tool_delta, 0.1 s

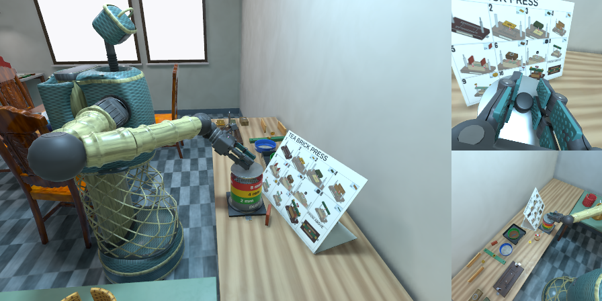R 84 474 820, 79 57 -23, -27 -1 -96, 26. Camera 689, 0 46 89, 100 1 0

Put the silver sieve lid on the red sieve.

R497500501500500500493
